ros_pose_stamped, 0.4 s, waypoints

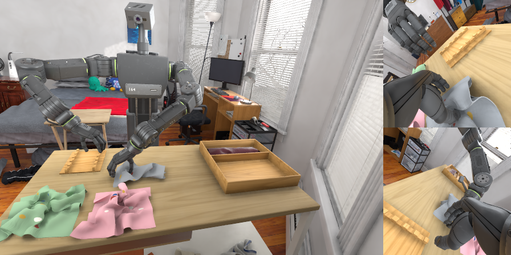R 475 -206 103, 0 7 -100, 7 100 7, 44, tips 13 11 104, 18 67 105, 3 67 105, -11 68 102, -23 69 92. L 526 -100 19, 0 0 -100, 0 100 0, 50, tips 13 -8 104, 18 -71 105, 3 -71 105, -11 -71 102, -23 -73 92. Base. Camera 1227 -29 499, -89 26 -37, 25 96 8
right_pose: {position: {x: 0.4749, y: -0.2064, z: 0.1032}, orientation: {x: 0.033, y: 0.999, z: 0.034, w: 0.001}}
right_gripper: {position: 0.0437}
right_thumb: {thumb_x: 0.0127, thumb_y: 0.0112, thumb_z: 0.1043}
right_index: {index_x: 0.0176, index_y: 0.0674, index_z: 0.1050}
right_middle: {middle_x: 0.0034, middle_y: 0.0675, middle_z: 0.1050}
right_ring: {ring_x: -0.0107, ring_y: 0.0681, ring_z: 0.1021}
right_little: {little_x: -0.0233, little_y: 0.0694, little_z: 0.0920}
left_pose: {position: {x: 0.5258, y: -0.1000, z: 0.0193}, orientation: {x: 0.001, y: 1.000, z: 0.001, w: 0.000}}
left_gripper: {position: 0.0504}
left_thumb: {thumb_x: 0.0127, thumb_y: -0.0082, thumb_z: 0.1040}
left_index: {index_x: 0.0176, index_y: -0.0712, index_z: 0.1049}
left_middle: {middle_x: 0.0035, middle_y: -0.0711, middle_z: 0.1054}
left_ring: {ring_x: -0.0108, ring_y: -0.0707, ring_z: 0.1020}
left_little: {little_x: -0.0227, little_y: -0.0732, little_z: 0.0920}
base: {forward: 0.0000, left: 0.0000, turn_left: 0.000}

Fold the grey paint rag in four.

right_thumb: {thumb_x: 0.0128, thumb_y: 0.0110, thumb_z: 0.1043}
right_index: {index_x: 0.0176, index_y: 0.0676, index_z: 0.1050}
right_middle: {middle_x: 0.0034, middle_y: 0.0676, middle_z: 0.1050}
right_ring: {ring_x: -0.0107, ring_y: 0.0683, ring_z: 0.1021}
right_little: {little_x: -0.0233, little_y: 0.0696, little_z: 0.0920}
left_pose: {position: {x: 0.5329, y: -0.0973, z: 0.0585}, orientation: {x: 0.001, y: 1.000, z: 0.001, w: 0.000}}
left_gripper: {position: 0.0501}
left_thumb: {thumb_x: 0.0128, thumb_y: -0.0084, thumb_z: 0.1040}
left_index: {index_x: 0.0173, index_y: -0.0716, index_z: 0.1051}
left_middle: {middle_x: 0.0036, middle_y: -0.0706, middle_z: 0.1052}
left_ring: {ring_x: -0.0108, ring_y: -0.0708, ring_z: 0.1019}
base: {forward: 0.0000, left: -0.0002, turn_left: 0.000}
